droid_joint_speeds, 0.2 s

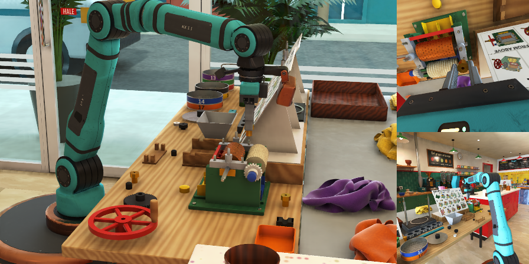R joints 33 15 81 0 84 -32, 691 -410 965, 0 0 -100, 2 100 0, 25. Base. Camera 762 -1933 1414, -13 95 -30, 99 14 1

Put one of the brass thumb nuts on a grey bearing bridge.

[0.00, 0.00, 0.01, 0.00, -0.01, 0.00, 1.00, 0.000, 0.000, 0.00]
